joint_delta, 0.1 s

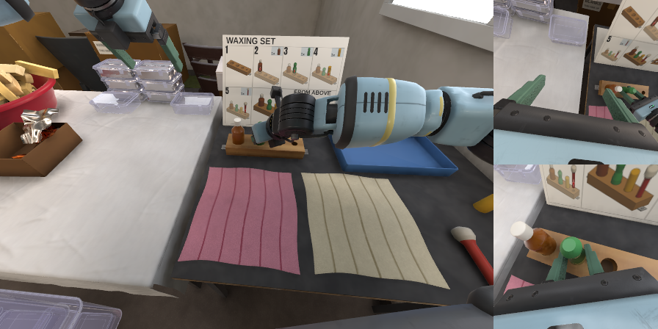R joints 134 32 -105 101 -125 54 -115, 663 -92 57, 65 22 -73, 32 -95 1, 32. L joints 150 29 -91 74 92 -79 32, 692 163 265, 48 -13 -87, -26 -97 0, 110. Torso joints 250. Base. Camera 239 -8 399, 67 -7 -74, -10 -100 0

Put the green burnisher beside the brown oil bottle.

R495499498499493498503490 B500500500
